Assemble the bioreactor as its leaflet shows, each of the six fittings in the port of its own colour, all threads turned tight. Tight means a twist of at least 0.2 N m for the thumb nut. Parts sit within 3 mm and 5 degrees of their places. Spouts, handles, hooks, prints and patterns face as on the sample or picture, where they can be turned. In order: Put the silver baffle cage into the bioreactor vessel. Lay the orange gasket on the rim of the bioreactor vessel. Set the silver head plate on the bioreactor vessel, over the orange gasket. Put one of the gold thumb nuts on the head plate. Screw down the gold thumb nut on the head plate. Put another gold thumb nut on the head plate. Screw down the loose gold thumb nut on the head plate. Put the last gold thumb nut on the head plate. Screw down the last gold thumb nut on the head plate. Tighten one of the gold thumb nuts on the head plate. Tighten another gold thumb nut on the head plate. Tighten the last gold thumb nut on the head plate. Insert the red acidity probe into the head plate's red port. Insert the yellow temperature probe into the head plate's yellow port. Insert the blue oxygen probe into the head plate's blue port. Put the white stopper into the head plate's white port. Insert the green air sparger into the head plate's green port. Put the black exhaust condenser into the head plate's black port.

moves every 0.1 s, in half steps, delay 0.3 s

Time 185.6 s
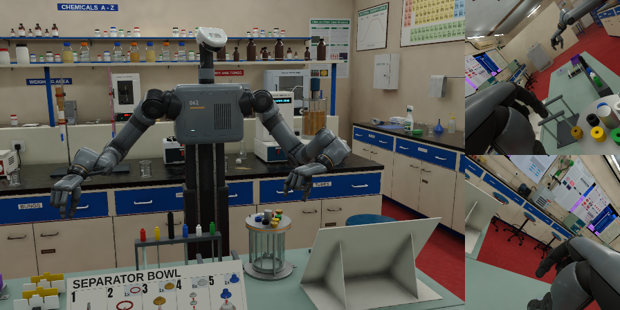C511 R365607561491594467479465409019t517522623i526571625m506543575r487540567e372580688 L548604590468594488585534540034t517491624i526424625m506457575r487460567e571589686

L402536497505512494500i500501500m500499500r500501500
L403540495506512492500t499501500r500501500e469514472
L404544497508514491500t500492499i500505499m500500499r500500499
L404548497506514489500t500496500i500499500m500501500r500499500
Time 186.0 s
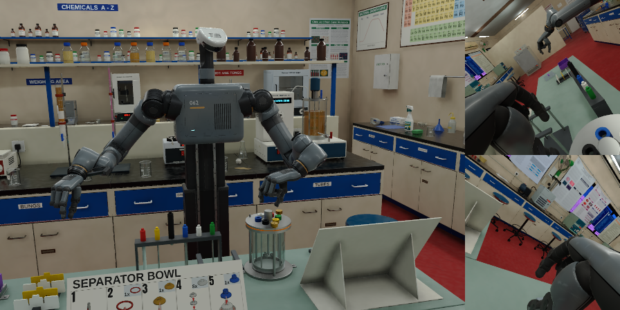C511 R365607561491594467479465409019t517522623i526571625m506543575r487540567e372580688 L527610590471596496590529532024t517483624i526429625m506456575r487460566e566592682

L410554496503512490500t500498500
L414560497503510490500m500500501r500500501
L419566498505510488500
L422570498505510488500
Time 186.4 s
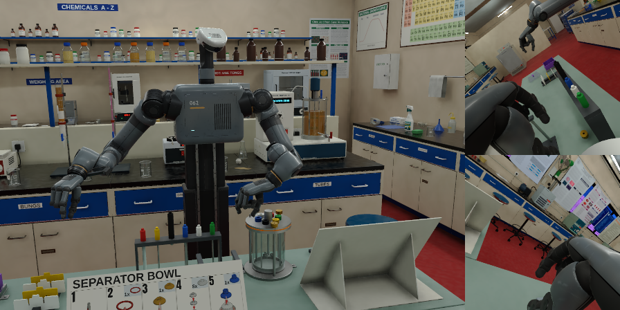C511 R365607561491594467479465409019t517522623i526571625m506543575r487540567e372580688 L506621589478597503595521524020t517479623i526430625m506456574r487460566e559594674

L429576498503510490500
L436582499503508490500
L444588498503508490500
L452592499502506491500e470492465
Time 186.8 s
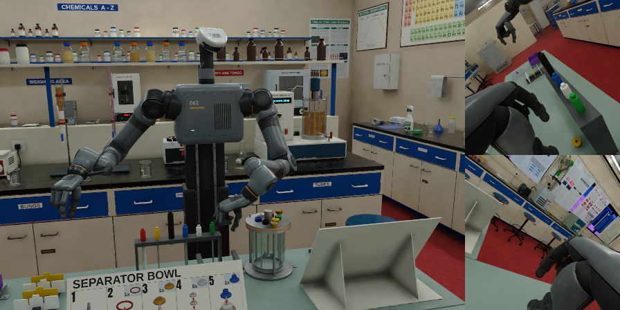C511 R365607561491594467479465409019t517522623i526571625m506543575r487540567e372580688 L489636589487599508598512517022t517480624i526427625m506456575r487460567e551595667

L464594499499506492500e486484460
L477594499501504493500e483484460
L487582500499502494500
L493560499500502497500
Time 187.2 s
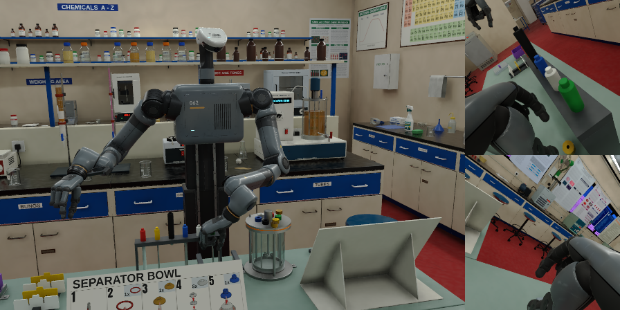C511 R365607561491594467479465409019t517522623i526571625m506543575r487540567e372580688 L478655588494599511599504512022t517480624i526427625m506456575r487460567e544593659

L497534500500502497500
L500514500
hold
hold
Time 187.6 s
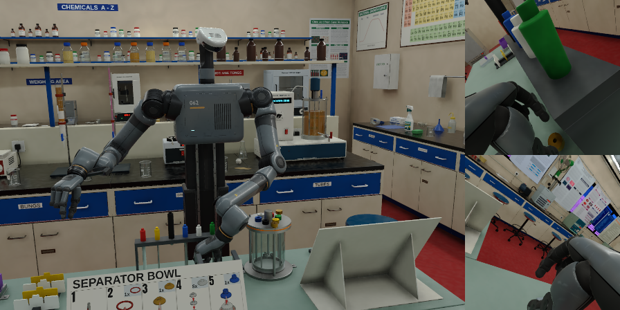C511 R365607561491594467479465409019t517522623i526571625m506543575r487540567e372580688 L476671588499599512600500510022t517480624i526427625m506456575r487460567e539592654

L502500501
L503510500
L506520499
L504524498
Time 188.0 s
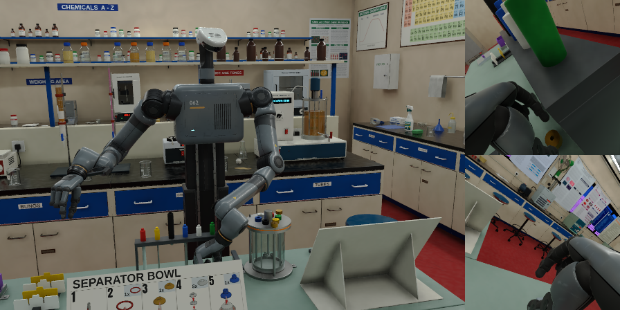C511 R365607561491594467479465409019t517522623i526571625m506543575r487540567e372580688 L476672588499599512600500510022t517480624i526427625m506456575r487460567e539592654

L503522500
L501512498
L500504500
hold
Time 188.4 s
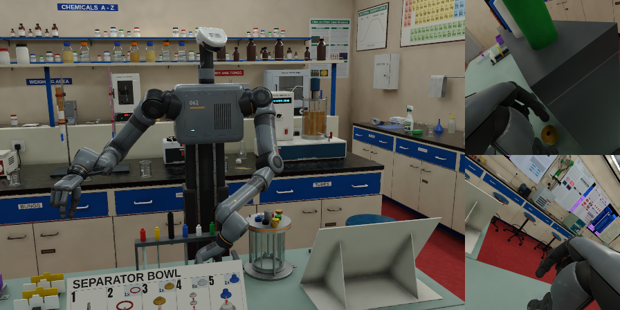C511 R365607561491594467479465409019t517522623i526571625m506543575r487540567e372580688 L477676588499599512600500510022t517480624i526427625m506456575r487460567e536591653

hold
Lt500496500i500503500
Lt500494500i500505500
Li500505500
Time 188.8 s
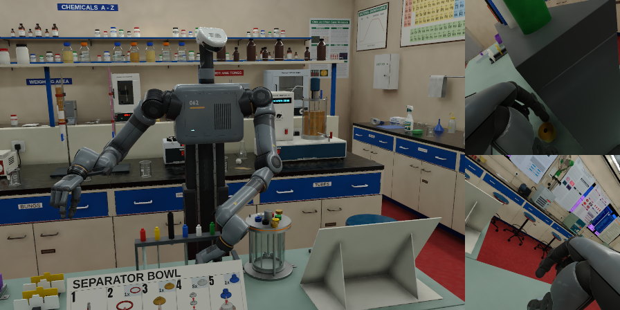C511 R365607561491594467479465409019t517522623i526571625m506543575r487540567e372580688 L477677588499599512600500510022t517480624i526427625m506456575r487460567e536591653

Lt500495500i500505500
Lt500496500i500505500
Lt500496500i500505500
Lt500501500i500501500
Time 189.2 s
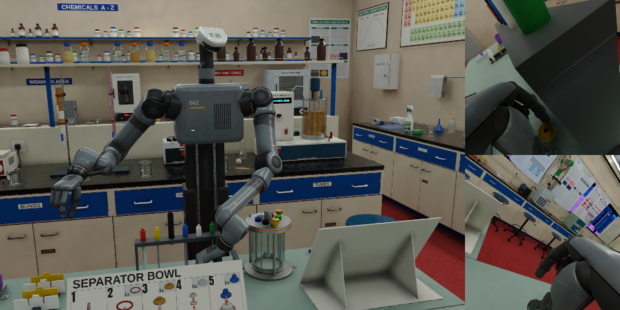C511 R365607561491594467479465409019t517522623i526571625m506543575r487540567e372580688 L477677588499599512600500510014t517475624i525432625m506456575r487460567e536591653

Lt501496499i500505499m500500499r500500499
Lt501490498i499510497m500500497r500500497
Lt501486496i499513495
Li499512496m500500497r500500497
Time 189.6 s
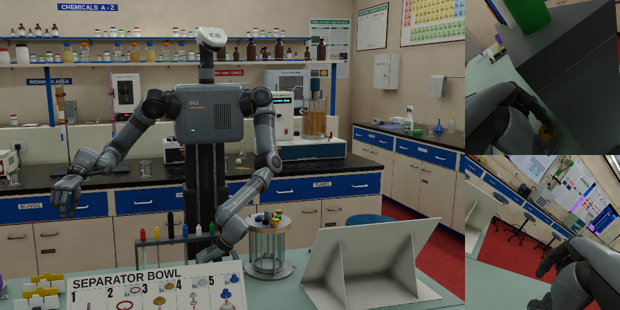C511 R365607561491594467479465409019t517522623i526571625m506543575r487540567e372580688 L477677588499599512600500510011t517473624i525435625m506456575r487460567e536591653

Lt502486496i499513496m500500497r500500497
Lm500500497r500500497
Lm500500497r500500497
Lt504487497m500500497r500500497
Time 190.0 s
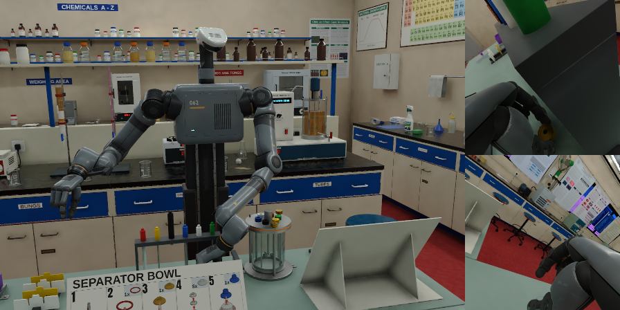C511 R365607561491594467479465409019t517522623i526571625m506543575r487540567e372580688 L477677588499599512600500510009t515471623i525436625m506456571r487460563e536591653

L500496500
L500480500m500500497r500499497
L501460498
L501436498m500500497
